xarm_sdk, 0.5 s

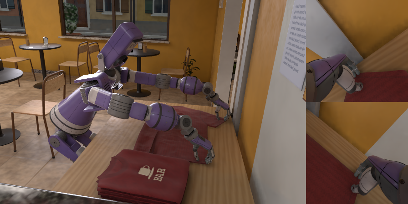R 672 -273 16, 3 0 -100, 99 10 3, 26, tips 14 27 124, 21 68 126, 4 68 125, -12 68 122. L 798 218 16, 3 0 -100, -100 1 -3, 25, tips 15 -27 124, 21 -67 125, 4 -67 125, -12 -68 122. Base. Camera 608 -1317 698, -16 92 -36, 98 18 3
right.set_servo_cartesian([672.2, -273.0, 16.3, 178.5, 0.1, 95.8])
right.set_gripper_position(230)
right.move_thumb(14.5, 26.7, 124.1)
right.move_index(21.0, 67.6, 125.6)
right.move_middle(4.0, 67.7, 125.0)
right.move_ring(-12.5, 67.8, 121.6)
left.set_servo_cartesian([798.1, 218.2, 16.1, -178.1, 0.1, -90.4])
left.set_gripper_position(224)
left.move_thumb(15.2, -26.9, 124.0)
left.move_index(21.0, -67.1, 125.0)
left.move_middle(4.1, -67.2, 125.3)
left.move_ring(-12.3, -67.7, 122.0)
base.move(0.0, 0.0, 0.0)

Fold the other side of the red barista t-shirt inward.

right.set_servo_cartesian([666.7, -273.8, 14.2, 178.5, 0.1, 95.8])
right.set_gripper_position(104)
right.move_thumb(15.5, 32.1, 124.0)
right.move_index(21.0, 57.2, 125.4)
right.move_middle(4.1, 59.3, 125.0)
right.move_ring(-12.5, 58.3, 121.6)
left.set_servo_cartesian([793.0, 217.9, 14.4, -178.5, 0.0, -90.4])
left.set_gripper_position(93)
left.move_thumb(15.0, -33.2, 124.4)
left.move_index(21.0, -59.4, 125.7)
left.move_middle(4.1, -57.9, 125.4)
left.move_ring(-12.3, -56.3, 122.0)
